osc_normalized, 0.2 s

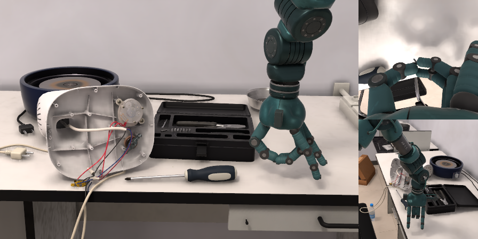R 522 183 40, 0 0 -100, -30 -95 0, 0, tips 0 -10 128, 35 90 140, 12 6 130, -12 3 129, -35 83 143. Camera -571 403 510, 94 -1 -33, 0 -100 2

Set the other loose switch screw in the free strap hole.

[0.036, 0.041, 0.026, -0.029, -0.051, 0.014, 1.00, 0.000, 0.000, 0.000, 0.000, 0.000, 0.000, 0.000, 0.000, 0.000, 0.000, 0.000, 0.000, 0.000, 0.000, 0.000]
